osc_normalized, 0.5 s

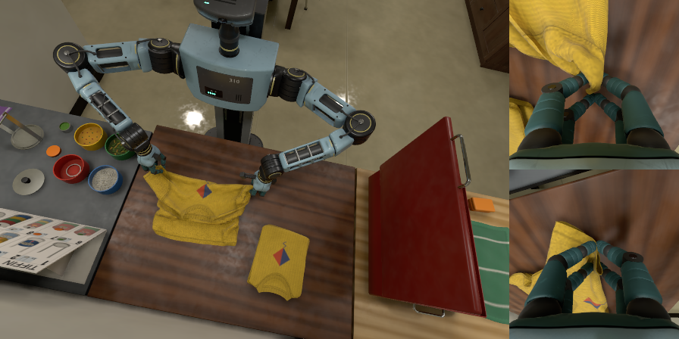R 387 -223 819, 8 13 -99, -98 19 -6, 0, tips 19 -4 130, 19 9 133, -19 8 133, -19 -7 133. L 390 195 819, 8 -12 -99, -99 -9 -7, 0, tips 20 6 131, 19 -11 132, -19 -3 132, -19 6 132. Base. Camera 711 149 1783, -39 2 -92, -19 98 10

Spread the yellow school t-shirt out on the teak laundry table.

[-0.052, -0.003, -0.036, -0.037, 0.074, 0.010, 1.00, 0.000, 0.000, 0.000, 0.000, 0.000, 0.000, 0.000, 0.000, 0.000, 0.000, 0.000, 0.000, -0.053, 0.002, -0.035, 0.034, 0.068, -0.006, 1.00, 0.000, 0.000, 0.000, 0.000, 0.000, 0.000, 0.000, 0.000, 0.000, 0.000, 0.000, 0.000, 0.000, 0.000, 0.000]
